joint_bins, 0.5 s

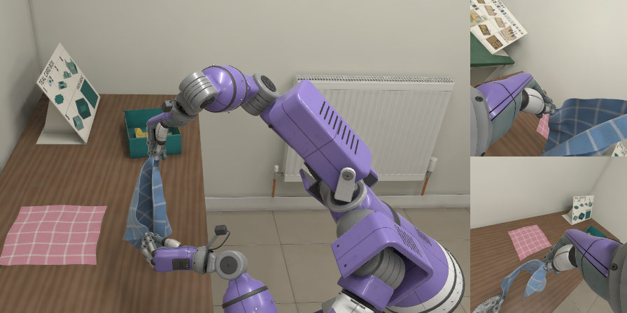R joints 167 21 -97 74 91 -103 105, 593 -91 370, 14 26 -96, 61 -78 -12, 0, tips 14 47 124, 23 51 126, 5 51 128, -13 47 122. L joints 74 32 -38 126 5 -58 129, 606 32 212, 55 -83 -11, -83 -55 -1, 0, tips 16 -43 125, 22 -50 126, 8 -50 126, -13 -47 122. Torso joints 276. Base. Camera 520 969 1051, -10 -84 -54, -99 8 6

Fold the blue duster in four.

115 152 155 163 112 137 85 0 128 128 128 128 128 128 128 128 128 128 128 128 148 162 129 135 193 135 104 0 128 128 128 128 128 128 128 128 128 128 128 128 127 128 128 128
